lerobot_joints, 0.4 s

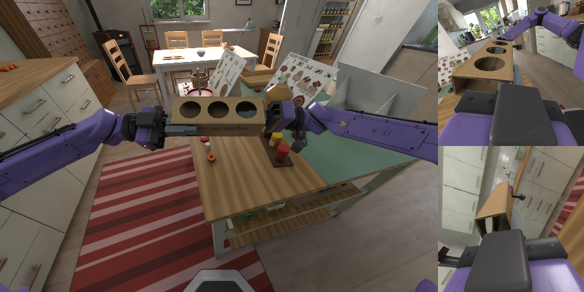R joints 142 53 41 109 52 -60 -29, 473 -64 1059, -1 100 0, 50 0 -87, 6. L joints 109 70 85 120 14 -46 -92, 422 63 1066, 0 -100 0, -89 0 -45, 6. Torso joints 554. Base. Camera 132 -1 1280, 72 0 -69, 0 -100 0
{"right_j1.pos": 142.0, "right_j2.pos": 52.7, "right_j3.pos": 41.5, "right_j4.pos": 108.6, "right_j5.pos": 51.7, "right_j6.pos": -59.6, "right_j7.pos": -28.6, "right_grip.pos": 7, "left_j1.pos": 108.8, "left_j2.pos": 70.1, "left_j3.pos": 85.4, "left_j4.pos": 120.1, "left_j5.pos": 14.4, "left_j6.pos": -46.5, "left_j7.pos": -92.0, "left_grip.pos": 7, "t1.pos": 553.6, "forward.pos": 0.0, "left.pos": 0.0, "turn_left.pos": 0.0}

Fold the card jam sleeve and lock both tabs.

{"right_j1.pos": 142.9, "right_j2.pos": 53.2, "right_j3.pos": 41.2, "right_j4.pos": 109.3, "right_j5.pos": 51.3, "right_j6.pos": -59.6, "right_j7.pos": -27.8, "right_grip.pos": 4, "left_j1.pos": 107.9, "left_j2.pos": 69.6, "left_j3.pos": 86.1, "left_j4.pos": 119.3, "left_j5.pos": 14.0, "left_j6.pos": -46.5, "left_j7.pos": -96.1, "left_grip.pos": 5, "t1.pos": 553.6, "forward.pos": 0.0, "left.pos": 0.0, "turn_left.pos": 0.0}
